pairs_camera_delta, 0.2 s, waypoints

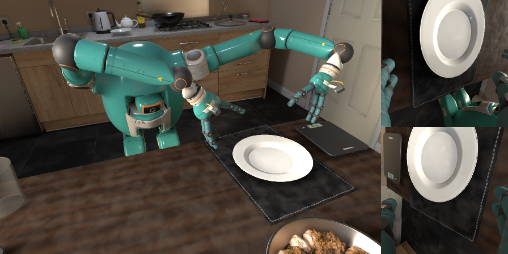R 121 1 814, 65 59 48, -64 76 -7, 126, tips 0 -75 146, 12 73 146, -12 74 146. L 405 -58 887, -51 85 16, -75 -35 -56, 126, tips 0 75 145, 12 -74 147, -12 -74 147. Camera 560, -5 -86 -50

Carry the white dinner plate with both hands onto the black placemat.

done
